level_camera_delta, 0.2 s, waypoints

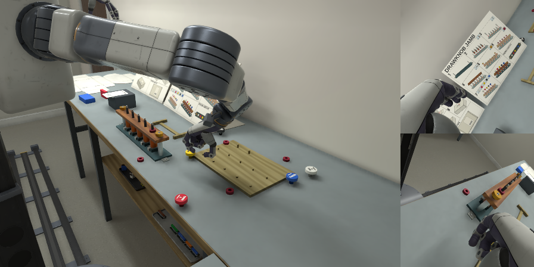R -4 435 778, 0 100 1, -83 -1 56, 19, tips 17 23 106, 17 71 107, 6 43 74, -10 40 66, -22 39 60. L -434 76 1361, 0 100 0, -99 0 -13, 96, tips 15 12 123, 21 -106 124, 4 -106 125, -13 -107 122, -28 -104 102. Base. Camera 509, 0 42 91, 100 1 0

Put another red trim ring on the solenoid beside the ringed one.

R540514462499502500501t500500500i500500500m500500501r500499500l500500498 L500500500499499500500 B500500500
